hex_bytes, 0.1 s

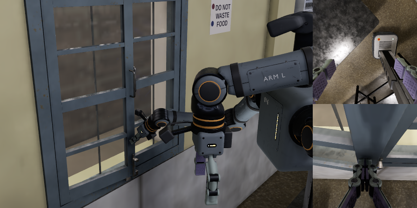R -105 699 1534, -55 69 47, 65 0 76, 0. L 105 419 673, 0 100 0, -7 0 100, 106. Camera 1766, 0 32 95, 100 0 0

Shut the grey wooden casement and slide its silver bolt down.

84780E84B800800800FFF800800800800800800000
